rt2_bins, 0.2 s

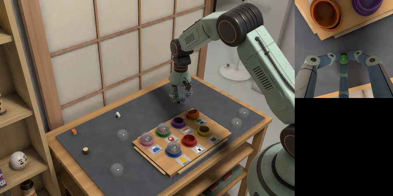R -74 -558 71, 0 0 -100, 61 -79 0, 20, tips 0 -18 147, 15 9 147, -15 9 147. Base. Camera 727 209 861, -51 -63 -58, -78 63 0

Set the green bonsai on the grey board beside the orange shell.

0 129 120 111 129 128 110 247 128 128 128 128 128 128 128 128 128 128 128 128
